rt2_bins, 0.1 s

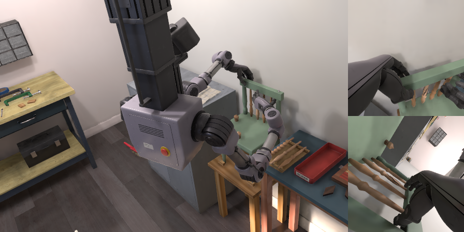R 669 -178 189, 100 3 0, -3 100 0, 80, tips 15 -1 124, 25 94 126, 5 94 126, -15 94 122, -38 92 108. L 740 -39 238, -17 -47 -87, -94 35 0, 35, tips 15 -24 124, 23 -73 126, 5 -74 126, -13 -73 122, -34 -73 109. Base. Camera -773 -714 1110, 64 55 -53, 56 -81 -16

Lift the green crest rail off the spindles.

0 128 128 129 128 128 128 44 128 128 128 128 128 128 128 128 128 128 128 128 128 128 128 128 128 128 128 128 128 178 128 125 128 128 131 128 128 131 128 129 131 128 129 131 128 128 128 128
